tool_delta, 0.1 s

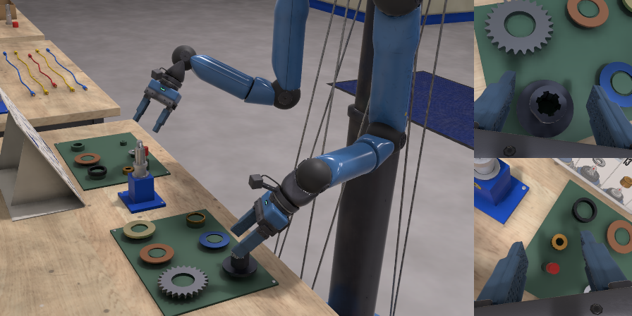R -246 616 1642, -47 79 -40, -87 -33 36, 58. L 28 697 1134, -69 72 -3, -4 0 100, 78. Base. Camera 782, 1 40 92, 100 -3 0

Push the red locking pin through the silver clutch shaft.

R479502513503508525500 B500500500
